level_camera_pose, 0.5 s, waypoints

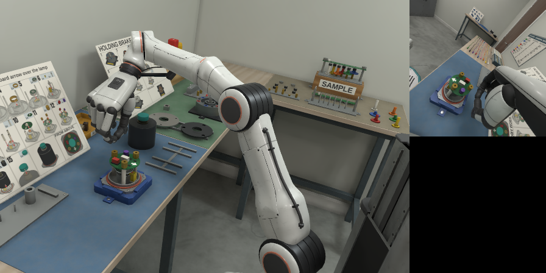R -191 523 922, -4 100 -6, -43 -7 -90, 0, tips 24 56 154, 27 75 158, 9 62 96, -14 59 84, -30 57 77. Base. Camera 1489, 6 45 89, 99 -14 0
R452631481496600494457493410000t500500500i500500500m500500500r500500500l500500500 B500500500

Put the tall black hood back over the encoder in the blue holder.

R452631481496600494457493410136t498431522i506574519m500584582r499498509l500500506
